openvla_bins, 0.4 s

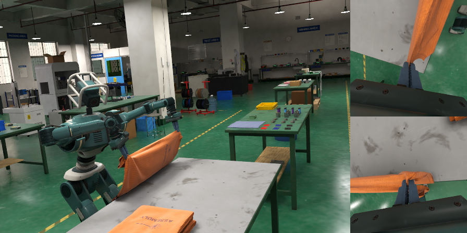R -260 214 1733, 38 87 30, -37 44 -81, 4. L 15 98 2253, 27 96 6, -85 21 49, 3. Base. Camera 1512, -9 -98 -16

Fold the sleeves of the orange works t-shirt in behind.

168 156 113 128 127 129 4 168 157 114 129 128 128 11 128 128 128
